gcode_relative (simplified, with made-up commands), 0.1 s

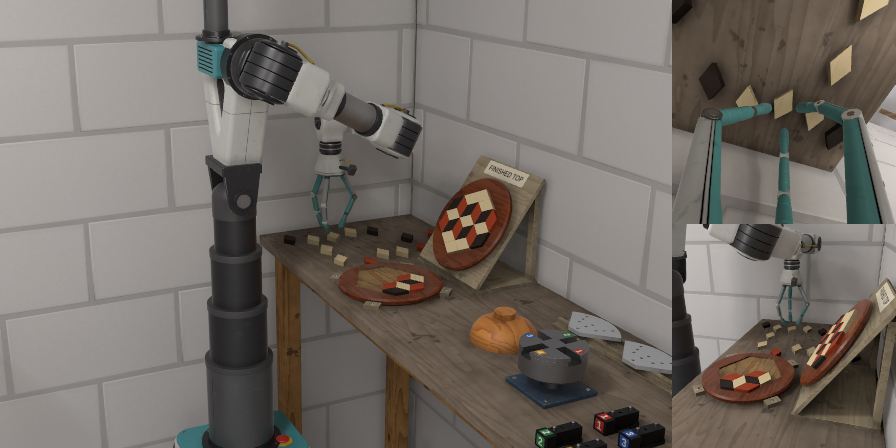R 355 247 839, 0 0 -100, -99 17 0, 43, tips 0 -28 199, 24 14 199, -24 14 199. Base. Camera -618 -1912 1596, 40 87 -30, 91 -42 0

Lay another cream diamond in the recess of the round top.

G91 G1 X0.3 Y-0.1 Z-4.7
